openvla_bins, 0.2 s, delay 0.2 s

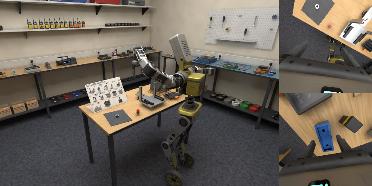R 551 -66 2158, 1 92 39, -42 -35 84, 70. L -13 -167 1497, 1 92 40, 57 -33 76, 110. Base. Camera 874, -1 -92 -39

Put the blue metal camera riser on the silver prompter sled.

128 136 131 129 128 127 162 128 128 128 128 128 128 255 128 128 128
